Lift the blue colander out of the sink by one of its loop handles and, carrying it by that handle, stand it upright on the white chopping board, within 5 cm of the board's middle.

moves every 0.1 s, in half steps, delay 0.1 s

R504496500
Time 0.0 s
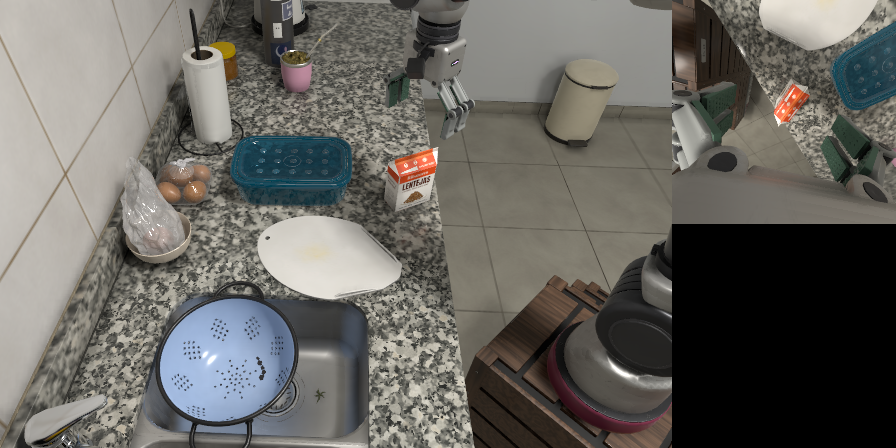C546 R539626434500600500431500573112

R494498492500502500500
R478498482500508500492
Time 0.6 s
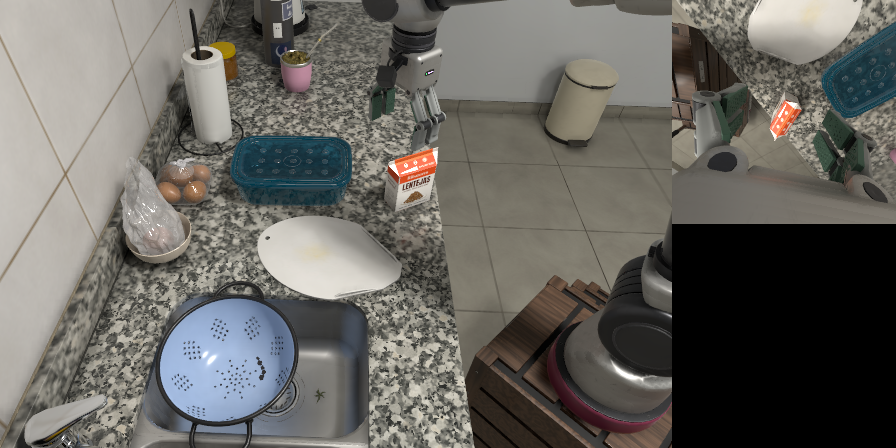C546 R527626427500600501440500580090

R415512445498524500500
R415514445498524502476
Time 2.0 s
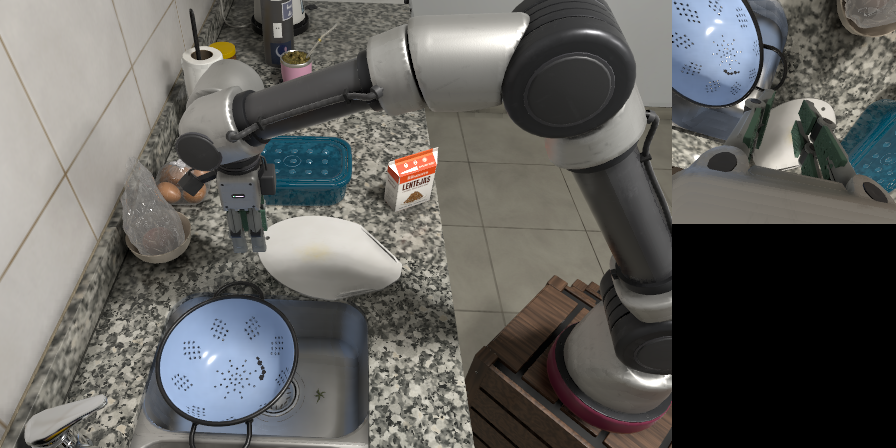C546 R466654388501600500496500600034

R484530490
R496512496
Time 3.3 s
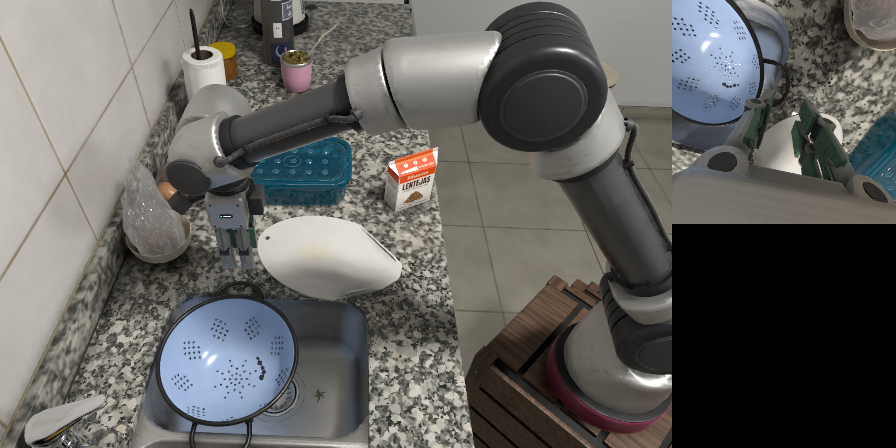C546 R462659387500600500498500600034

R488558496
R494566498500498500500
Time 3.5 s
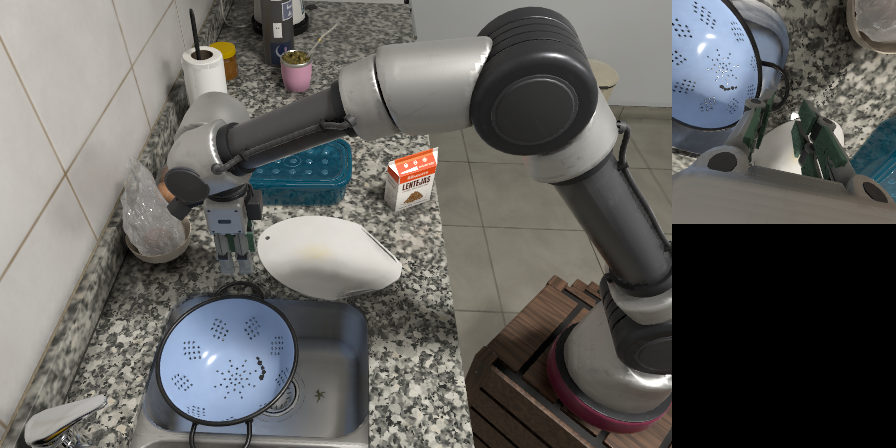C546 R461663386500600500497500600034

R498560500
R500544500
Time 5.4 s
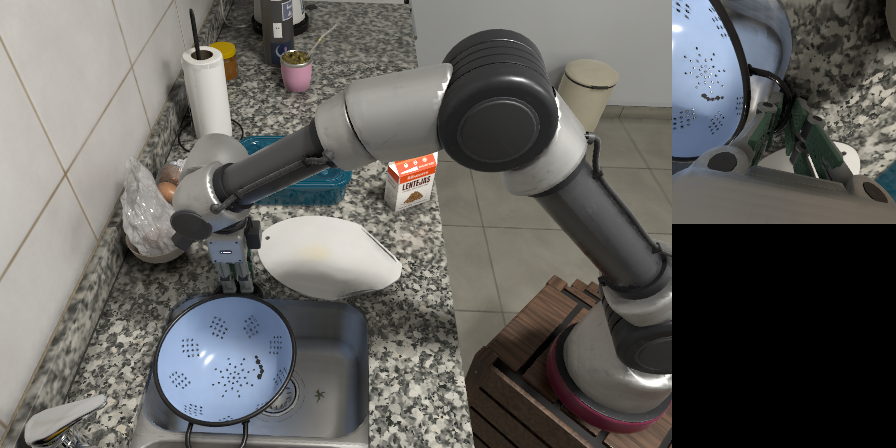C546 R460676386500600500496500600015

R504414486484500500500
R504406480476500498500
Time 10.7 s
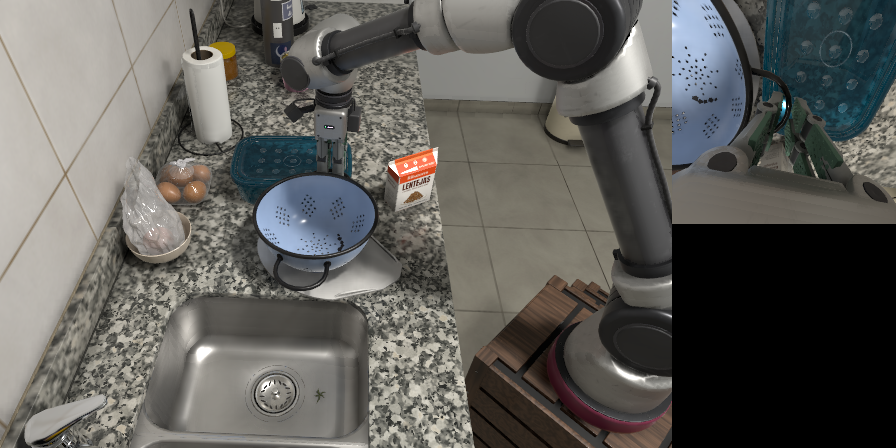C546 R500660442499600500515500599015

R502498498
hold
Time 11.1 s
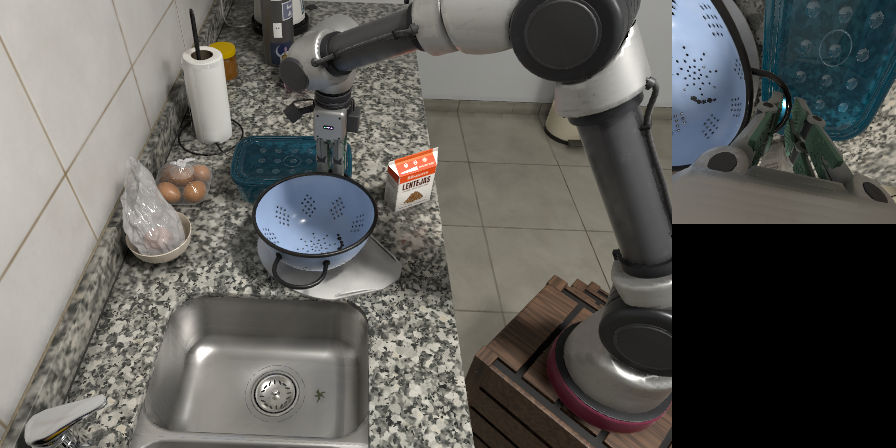C546 R500660442500600500516500599015

hold
hold
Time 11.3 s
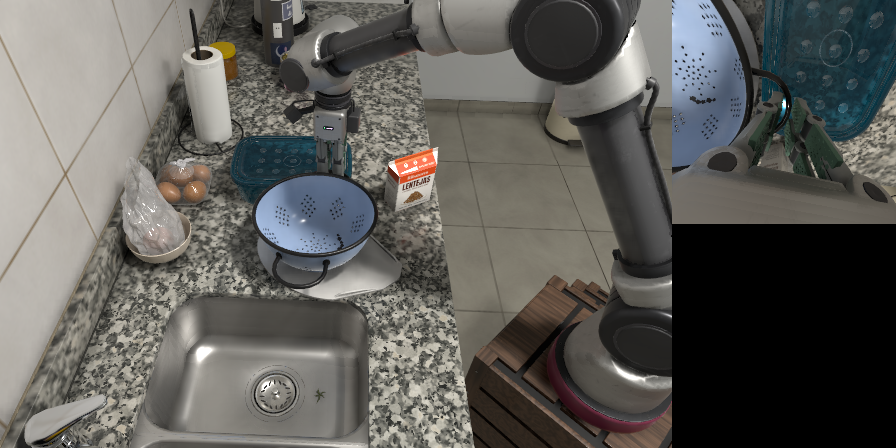C546 R499660442500600501516500599015

hold
hold
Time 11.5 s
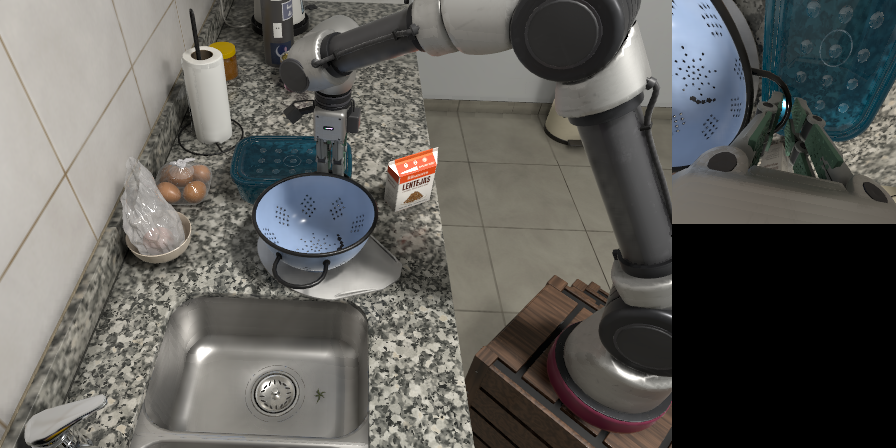C546 R499660441500600500516500599020

R504492500
R504476502
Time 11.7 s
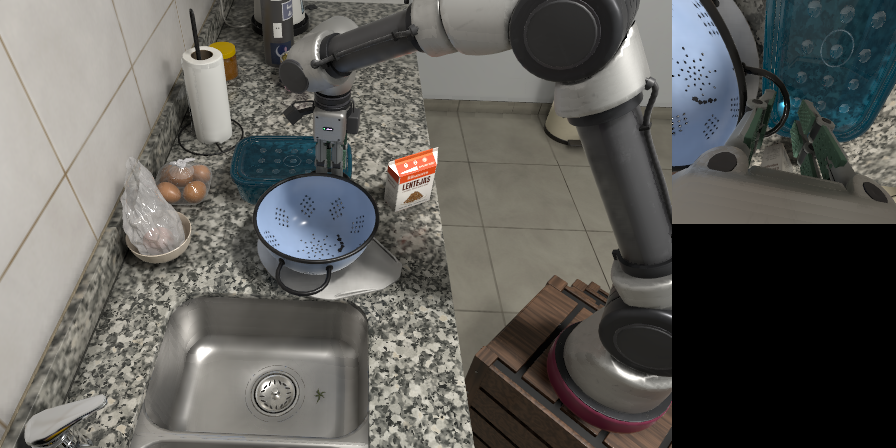C546 R499660441500600500516500599032

R502456502
R502430506
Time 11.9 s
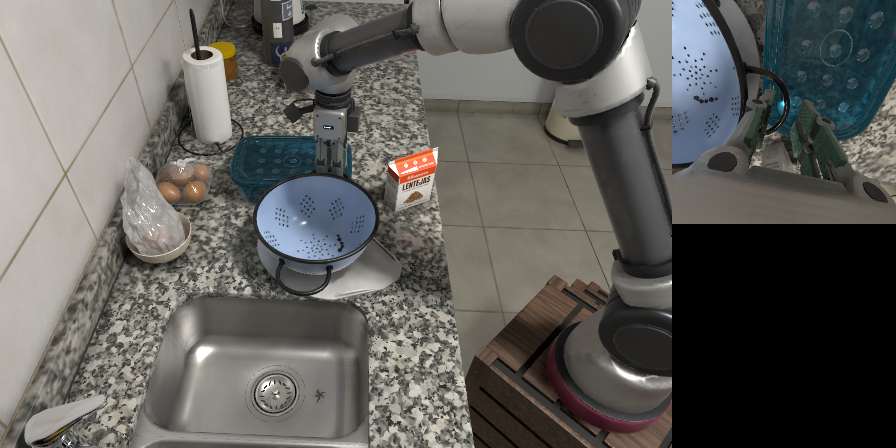C546 R500658441500600500516500599032

R504410512500500500536
R506402524
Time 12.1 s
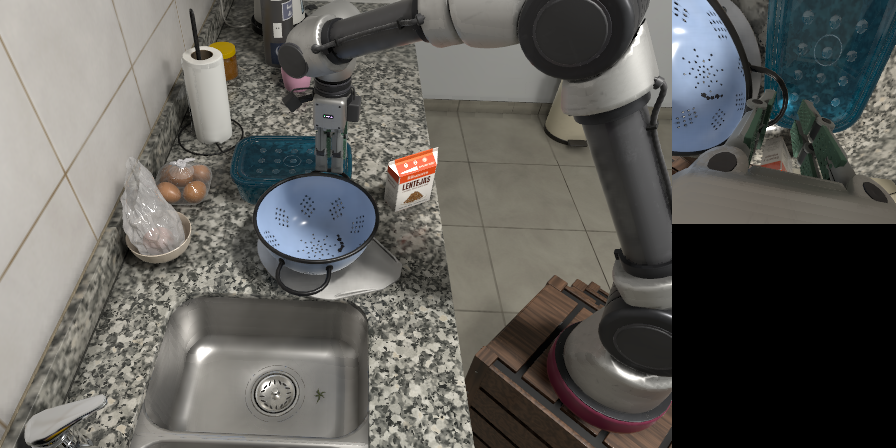C546 R499652442500600500516500599032

R508408532500500500538
R508426534
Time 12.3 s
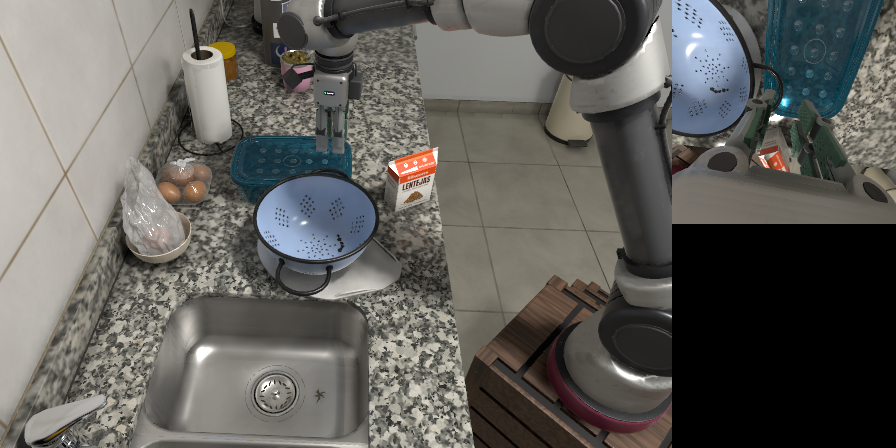C546 R500641444500600501516499599032

R506448530
R504474518
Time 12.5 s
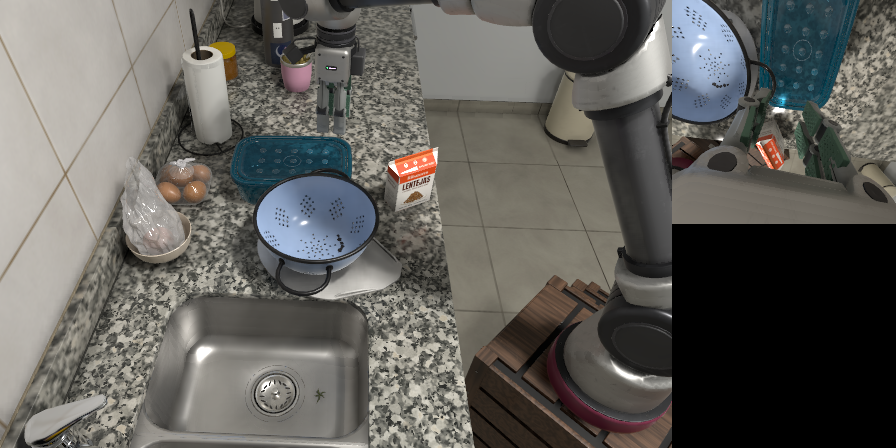C546 R501633448500600501516499599055

hold
hold
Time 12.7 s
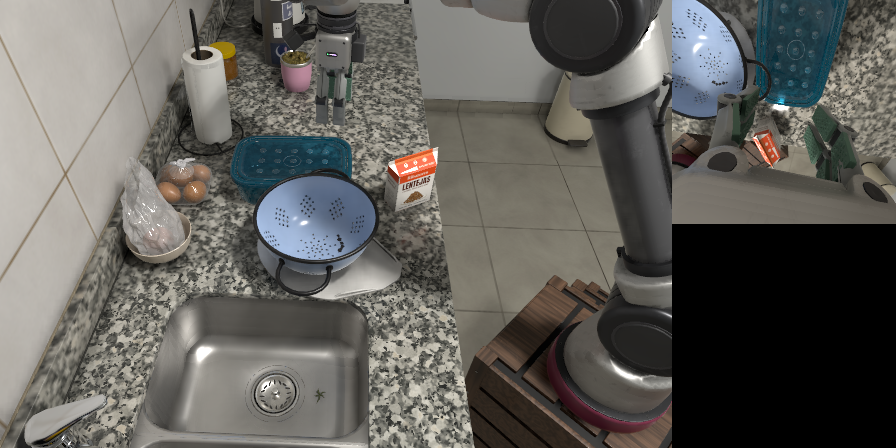C546 R501630450500600501516500599070

hold
R504496500
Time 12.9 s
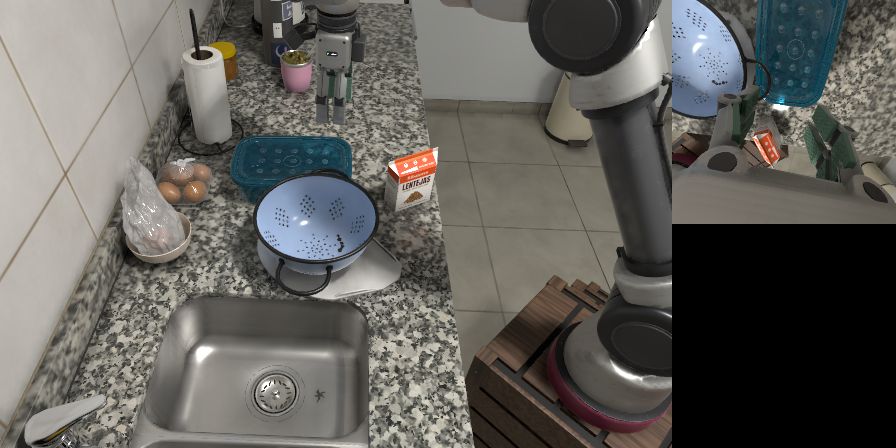C546 R501630450500600501516500599070

hold
hold
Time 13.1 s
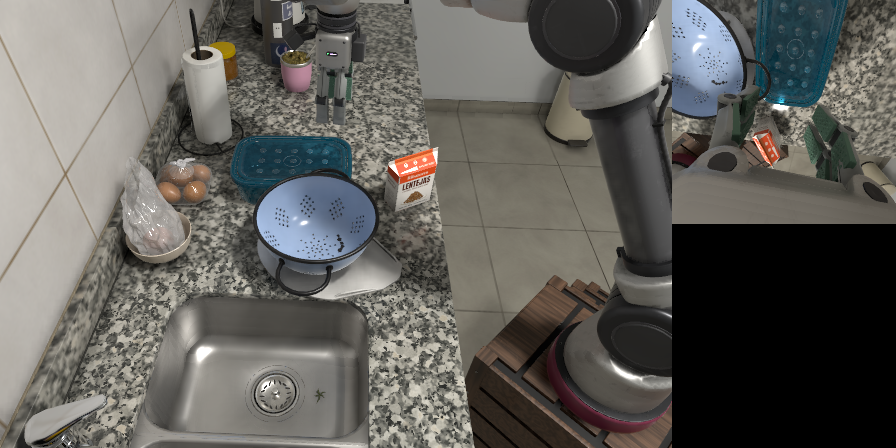C546 R501630450500600501516499599070

hold
hold
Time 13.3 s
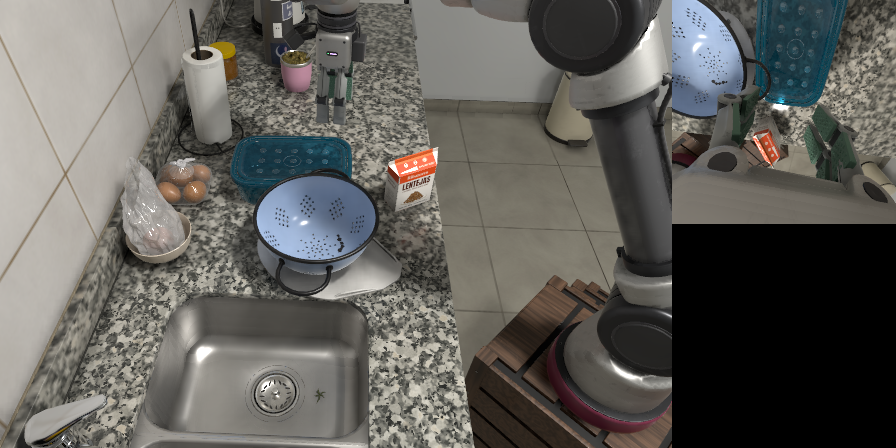C546 R501630450500600501516499599070

hold
hold
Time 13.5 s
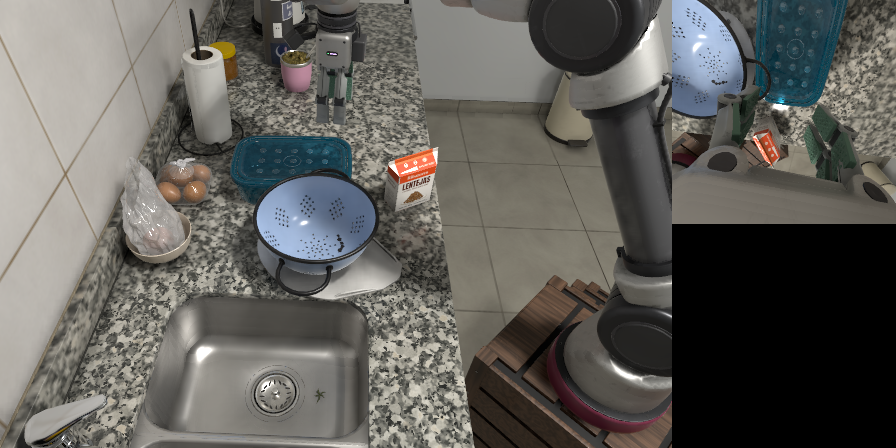C546 R501630450500600501516499599070

done
